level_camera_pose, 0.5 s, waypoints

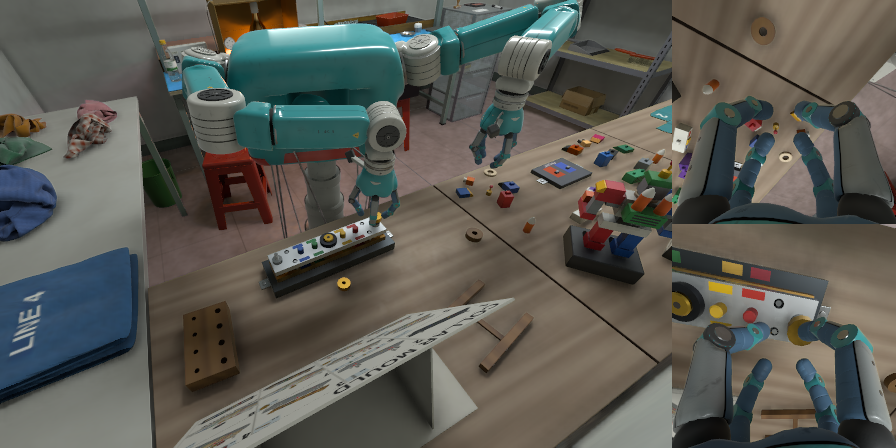R 69 464 534, -4 100 5, 99 5 -13, 38, tips 0 -26 123, 26 0 123, 0 26 123, -26 0 123. L 344 391 632, 0 100 1, -98 0 -19, 31, tips 0 22 123, 22 0 123, 0 -22 123, -22 0 123. Base. Camera 576, -2 68 73, 100 3 0
R517616383496600505599505487038t500500500i500500500m500500500r500500500 L586598408500600501402500481031t500500500i500500500m500500500r500500500 B500500500

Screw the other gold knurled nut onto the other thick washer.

R509616368497600502590502544038i499500500m500500499
